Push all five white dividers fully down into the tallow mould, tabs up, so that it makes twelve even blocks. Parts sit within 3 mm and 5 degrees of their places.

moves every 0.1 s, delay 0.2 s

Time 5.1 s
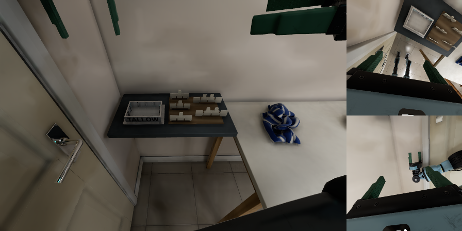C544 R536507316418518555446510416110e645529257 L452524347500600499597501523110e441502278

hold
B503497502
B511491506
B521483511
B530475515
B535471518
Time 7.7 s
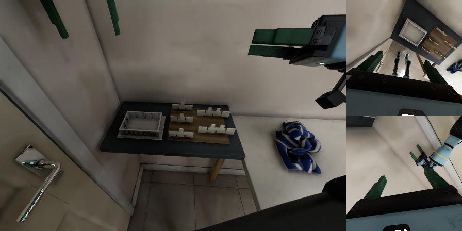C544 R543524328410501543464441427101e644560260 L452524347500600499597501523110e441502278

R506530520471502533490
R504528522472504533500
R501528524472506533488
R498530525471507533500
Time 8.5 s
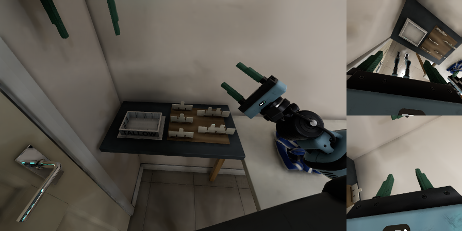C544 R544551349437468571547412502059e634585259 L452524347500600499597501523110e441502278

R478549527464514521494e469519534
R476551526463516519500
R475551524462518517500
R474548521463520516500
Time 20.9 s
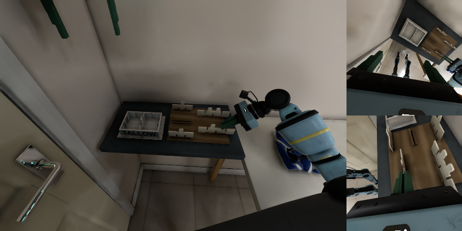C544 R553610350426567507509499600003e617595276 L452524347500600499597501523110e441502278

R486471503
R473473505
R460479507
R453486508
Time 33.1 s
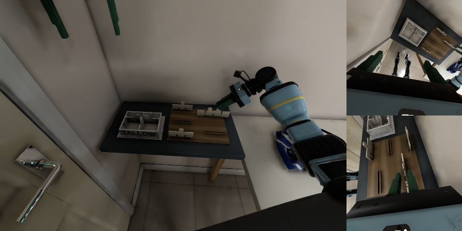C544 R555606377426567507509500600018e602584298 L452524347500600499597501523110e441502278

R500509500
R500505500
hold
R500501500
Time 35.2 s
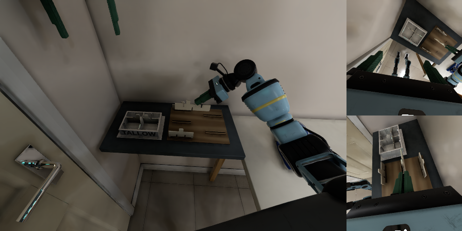C544 R521594369425566506508500600003e590588301 L452524347500600499597501523110e441502278

R448500487
R449500487
R449500487500500501500
R450500488
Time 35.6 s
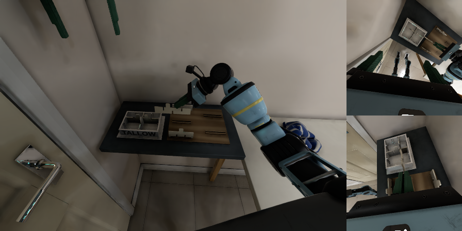C544 R499594363426567505507501600003e578589303 L452524347500600499597501523110e441502278

R452500488
R457501490
R466502492
R478501494
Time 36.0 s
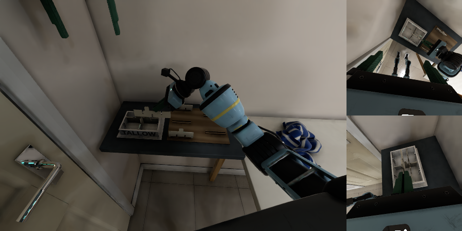C544 R475594357425566504507501600003e565589305 L452524347500600499597501523110e441502278

R487500496
R493501498
hold
R499501500
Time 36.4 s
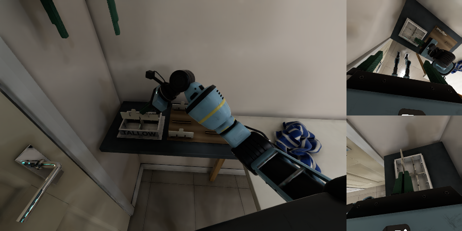C544 R468594356425566505507501600003e561589305 L452524347500600499597501523110e441502278

hold
hold
hold
hold
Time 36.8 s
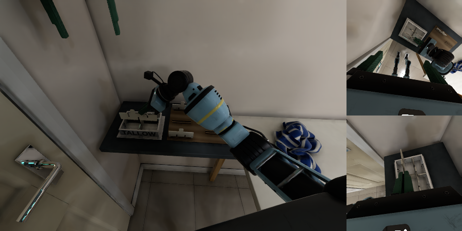C544 R468595356425566505507501600003e560589305 L452524347500600499597501523110e441502278

hold
R500501500
R500504500
R501506500500499500500
R501506501
R501505501
R500505500
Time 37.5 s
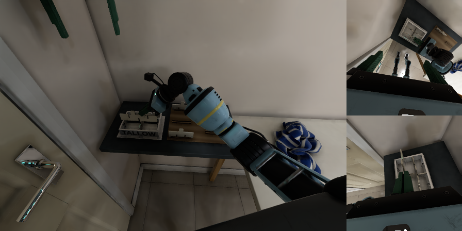C544 R468597356425566504506501600003e561590304 L452524347500600499597501523110e441502278

R500506500
R500506500
R500506500
R500506500
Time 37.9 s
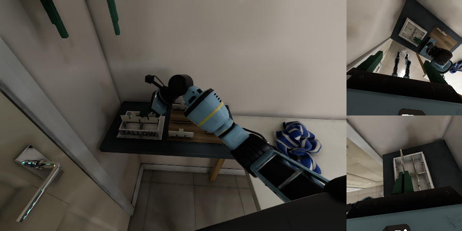C544 R468599356425566504506501600003e561591303 L452524347500600499597501523110e441502278

R500506500
R500505500
R500505500
R500506500
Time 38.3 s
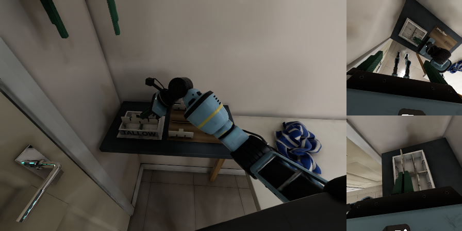C544 R468602356425566504507501600003e561592303 L452524347500600499597501523110e441502278

R500506500
R500506500
R500506500
R500506500
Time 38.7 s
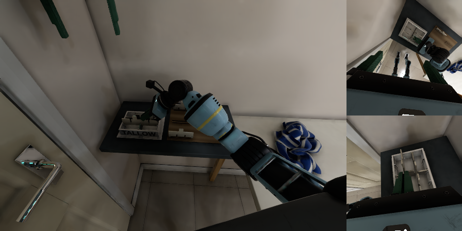C544 R468604356425566504507501600003e561593302 L452524347500600499597501523110e441502278

R500505500
R500505500
R500505500
R500506500
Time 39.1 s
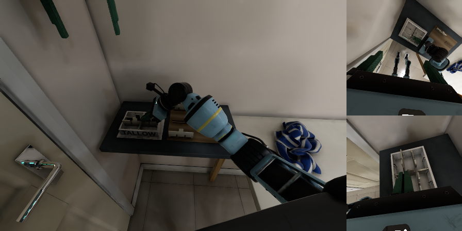C544 R468607356425566504507501600003e561594301 L452524347500600499597501523110e441502278

R500506500
R500505500
R500505500
R500505500
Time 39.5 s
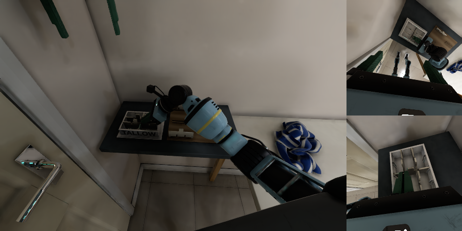C544 R468609356425566504507501600003e561595301 L452524347500600499597501523110e441502278

hold
hold
R500501501500499500512
hold
R500501500500500500500
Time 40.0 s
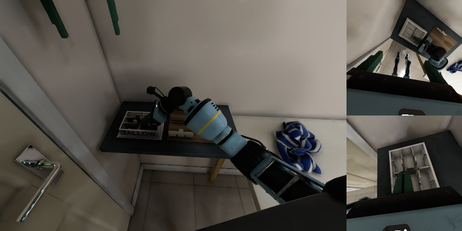C544 R468610356425566504507501600003e561595301 L452524347500600499597501523110e441502278

hold
R500499500
R500493500
R501486500
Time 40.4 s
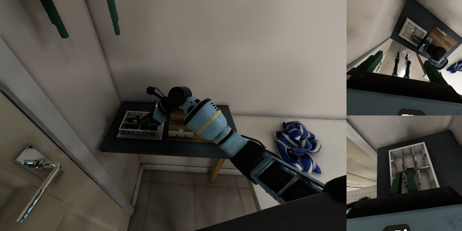C544 R468610356425566504506501600015e561595301 L452524347500600499597501523110e441502278

R507481498
R515481496500500500509
R528486492
R541494488500500500509
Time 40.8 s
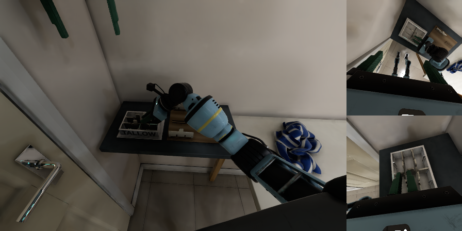C544 R471603355425566504506501600017e564593302 L452524347500600499597500523110e441502278

R548499486
R548500486500500501500
R545501486
R542501487
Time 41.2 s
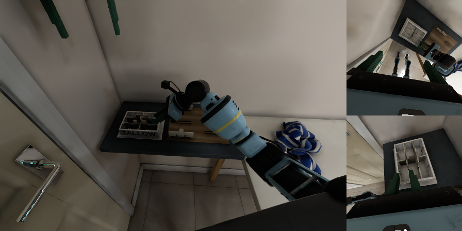C544 R488601350425566505507500600026e580598297 L452524347500600499597500523110e441502278

R534500490
R524500493
R515500496
R509501498
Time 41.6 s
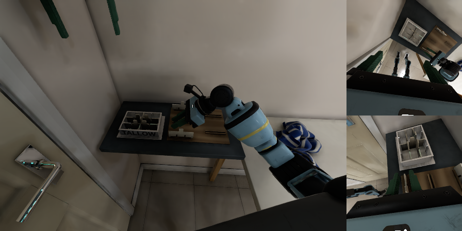C544 R505601345425566505507500600026e593599291 L452524347500600499597500523110e441502278

R504500499
R502500499
hold
hold
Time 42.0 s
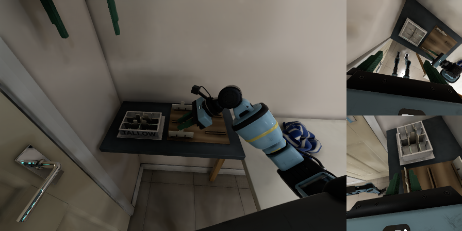C544 R508601345425566505507500600026e595599290 L452524347500600499597500523110e441502278

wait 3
R500504500500501501497
R501508500500502502492
R501512500
R501513501500501501496
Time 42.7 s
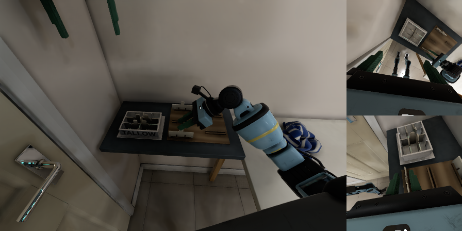C544 R508603345424565506508500600019e596600289 L452524347500600499597501523110e441502278

R500512500
R500509500
hold
R500502500500500500486
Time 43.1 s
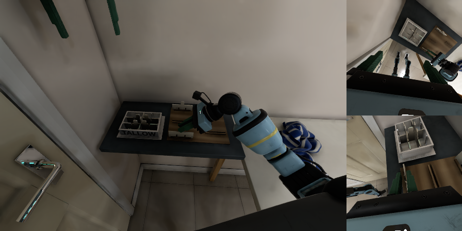C544 R508607345424564507509500600014e596602286 L452524347500600499597501523110e441502278

R500501500
hold
hold
R500500500
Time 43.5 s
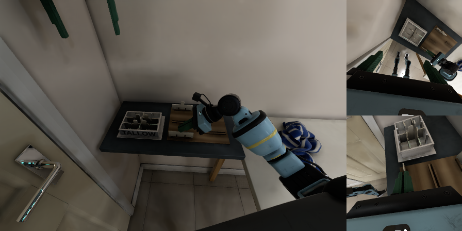C544 R508608345424564507509500600003e596602286 L452524347500600499597501523110e441502278

R500493500
R498484500500501500500
R492473503500506500500
R484468506500513500500
R475473509501521500500
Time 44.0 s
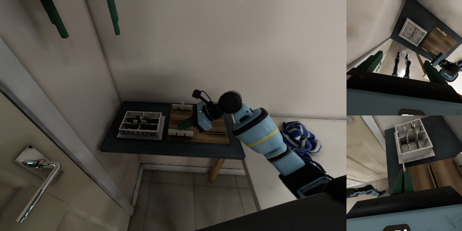C544 R506600346424564511515501599003e595600289 L452524347500600499597501523110e441502278

R468481512501526500500
R465487513500529500500
R464491513500530500500
R465495513501530501500
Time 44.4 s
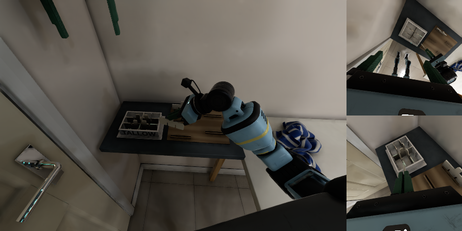C544 R495593350432565534546501589003e584600293 L452524347500600499597501523110e441502278

R466497513501530501500
R466498513500530501500
R466498513500530500500
R467499512500530500500
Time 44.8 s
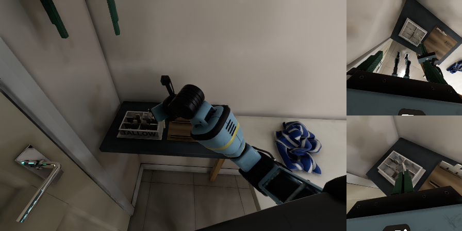C544 R479592355453565559579502561003e562601295 L452524347500600499597501523110e441502278

R467499512501530501500
R467499512501529501500
R469499512500527501500
R475499510500523501500
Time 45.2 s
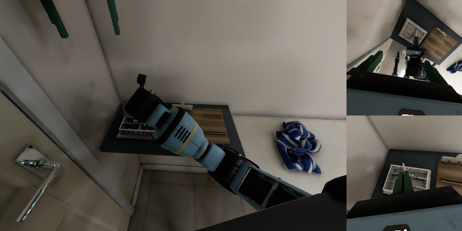C544 R465592360482566573598503522003e536594294 L452524347500600499597501523110e441502278

R481500507500518500500e467471499
R488501504500511500500e482477503
R495502503500506500500e492486503
R499503502
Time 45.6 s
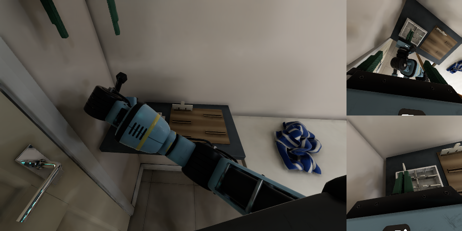C544 R456592363502566575600503495003e521583294 L452524347500600499597501523110e441502278

R499503501
hold
hold
hold
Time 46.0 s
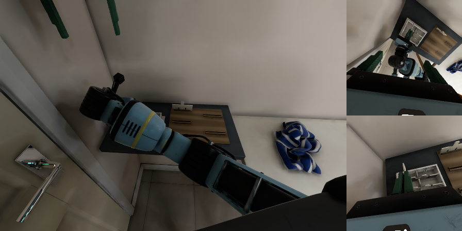C544 R455593363504566575600503493003e520581294 L452524347500600499597501523110e441502278

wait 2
R501506499499500500500
R502512498
R501516499498499499500
R500516500
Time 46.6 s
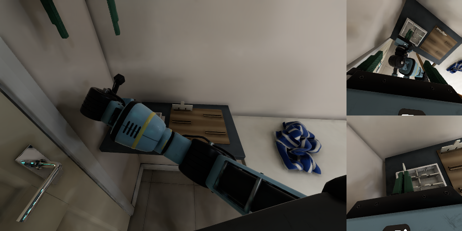C544 R456595363504567574600503493003e521583293 L452524347500600499597501523110e441502278

R500513500499499499500
R501511500
R501511500
R500512500
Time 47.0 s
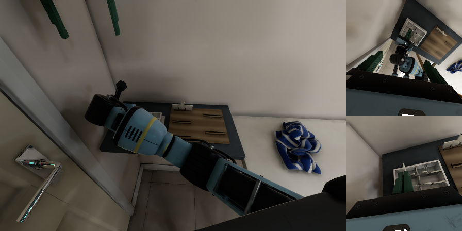C544 R456601363504568573600501494003e522585292 L452524347500600499597501523110e441502278

R500513500
R500513500
R500512501
R500510501
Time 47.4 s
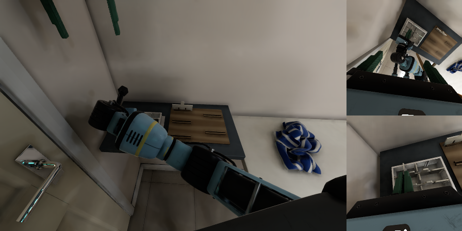C544 R456607363504568573600501494003e522587291 L452524347500600499597501523110e441502278

R500507500
R500506500
hold
hold
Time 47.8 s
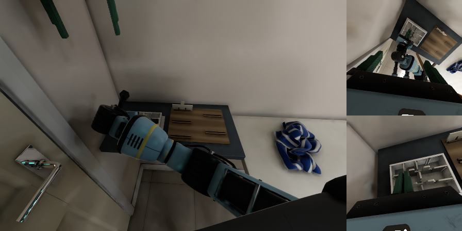C544 R456610363504568573600501494003e522588290 L452524347500600499597501523110e441502278

hold
R500501500500500500512
hold
hold
hold
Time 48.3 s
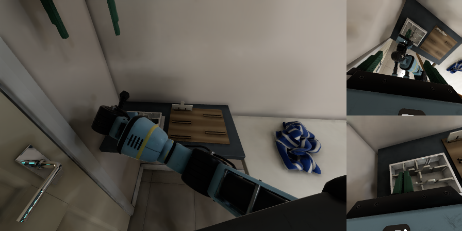C544 R456610363504568573600501494015e522588290 L452524347500600499597501523110e441502278

R500496500
R500490500
R505485502
R514484507500500500503
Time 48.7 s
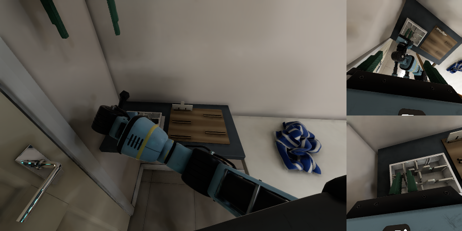C544 R456609363504568573600501494015e522588291 L452524347500600499597501523110e441502278

R526488512500500500513e520503513
R536492517
R543497520500501499511
R545499521
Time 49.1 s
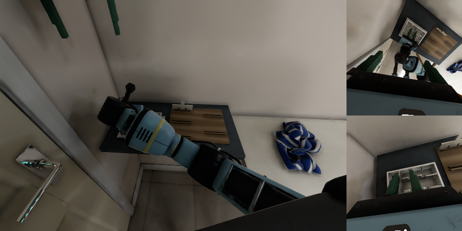C544 R466603368503568574600501494028e530589295 L452524347500600499597500523110e441502278

R545500521
R545500521
R546501522e535504508
R545500522500500499500e534502508
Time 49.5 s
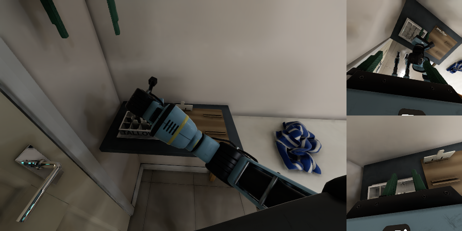C544 R488603378504567574600501493039e544593298 L452524347500600499597500523110e441502278

R543501521e531501505
R540501519e528501503
R534499516501501500500e523500503
R527501512
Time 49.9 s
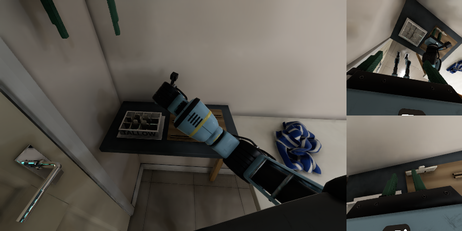C544 R504603386505567574600500493039e558594301 L452524347500600499597501523110e441502278

R518500508
R511499505
R506500503
hold
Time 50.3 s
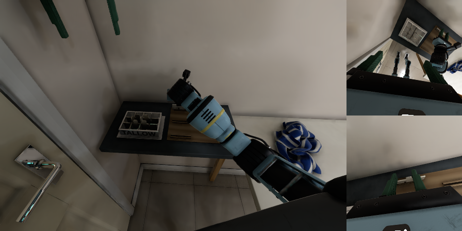C544 R513602390505566575600500492039e564594301 L452524347500600499597501523110e441502278

R501500501
hold
R500500500
hold
hold
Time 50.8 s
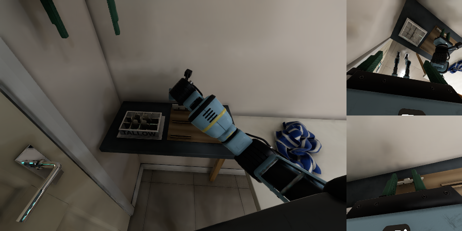C544 R514603390506566575600500492039e564594301 L452524347500600499597501523110e441502278

hold
R500505499
R501511497500500500493
R501515497
R501516498500500501496
R500514499
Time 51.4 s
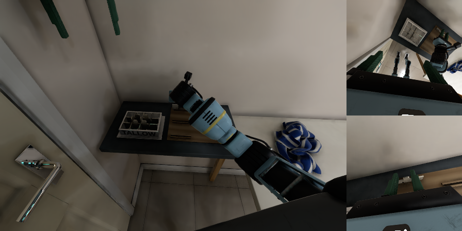C544 R514607389505566575600500492028e565596300 L452524347500600499597501523110e441502278

R500511500
R500507500
R500503500500500500472
R500501500
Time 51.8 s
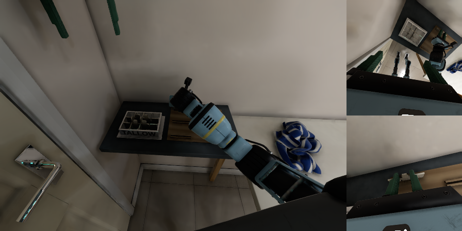C544 R514611389505567575600501492028e565598298 L452524347500600499597501523110e441502278

hold
hold
R500499500
R500493500
R499485500499499500500
